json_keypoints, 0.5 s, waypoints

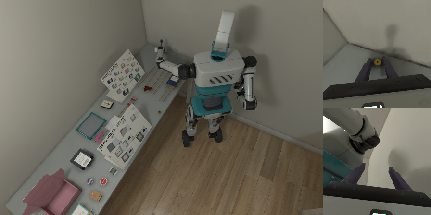R 117 -241 250, 41 18 89, 60 -79 -12, 90. L 775 339 19, 76 -10 -64, -13 -99 0, 42. Base. Camera -903 473 1487, 53 -2 -85, -13 -99 -6
{"right": {"points": [67.2, -262.6, 142.7, 83.8, -197.7, 256.3, 149.3, -284.8, 243.5]}, "left": {"points": [683.4, 351.3, 96.3, 770.7, 308.7, 19.4, 778.8, 369.9, 19.5]}, "base": [0.0, 0.0, 0.000]}

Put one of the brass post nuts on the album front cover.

{"right": {"points": [66.1, -263.2, 142.7, 82.7, -198.3, 256.4, 148.1, -285.4, 243.6]}, "left": {"points": [683.8, 351.1, 96.9, 773.5, 329.3, 19.6, 776.0, 349.2, 19.5]}, "base": [0.2, 0.0, 0.000]}
